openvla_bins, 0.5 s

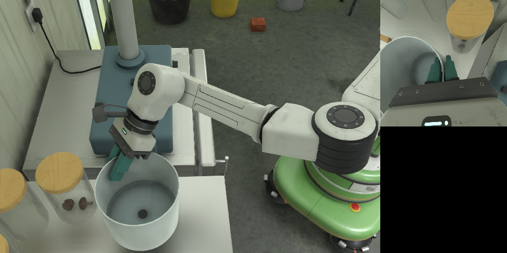R -166 99 778, -47 81 35, -56 -58 59, 14. Camera 1762, 1 -62 -78

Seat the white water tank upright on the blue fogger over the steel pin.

128 120 124 126 129 127 0
